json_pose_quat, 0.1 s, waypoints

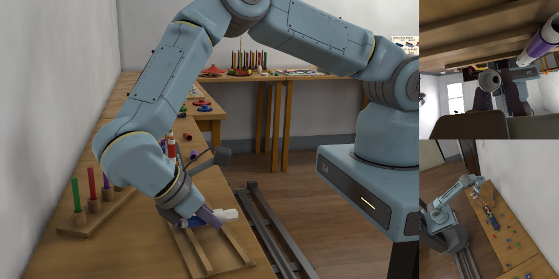R 496 174 47, -68 -13 -72, 19 -98 1, 17. Base. Camera 589 703 361, -15 -94 -30, -99 16 0
{"arm": {"position": [0.496, 0.174, 0.047], "rotation": [0.037, 0.924, 0.086, -0.372], "gripper": 0.017}, "base": [0.000, 0.000, 0.000]}

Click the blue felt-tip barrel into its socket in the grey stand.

{"arm": {"position": [0.472, 0.125, 0.086], "rotation": [0.036, 0.950, 0.109, -0.291], "gripper": 0.000}}
